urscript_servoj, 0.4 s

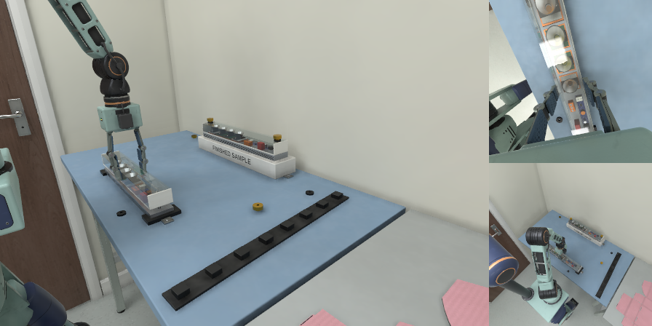R joints -45 26 -18 129 17 26 -77, 349 177 63, 0 0 -100, 100 0 0, 57. Torso joints 409. Base. Camera 135 -650 355, 56 75 -34, 79 -61 -4
servoj([-0.7800, 0.4572, -0.3055, 2.2600, 0.3035, 0.4601, -1.3396])
rq_move(150)
set_torso([0.409])
set_base([0.000, 0.000, 0.0000])

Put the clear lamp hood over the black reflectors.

servoj([-0.7706, 0.4680, -0.2954, 2.2604, 0.3104, 0.4474, -1.3484])
rq_move(167)
